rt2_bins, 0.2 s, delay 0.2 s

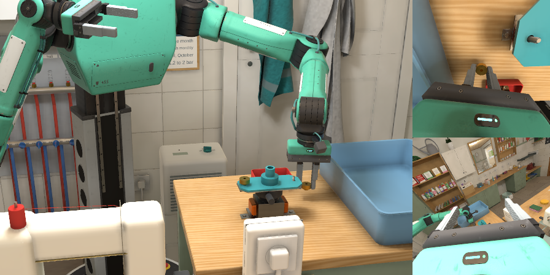R 500 -166 504, 73 68 -7, 67 -72 -17, 110. L 634 286 46, 0 -1 -100, -57 -82 1, 26. Base. Camera 1683 -672 733, -79 48 -37, 52 85 0

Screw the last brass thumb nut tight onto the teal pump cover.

0 128 128 128 128 128 128 0 129 125 140 128 129 196 255 128 128 128
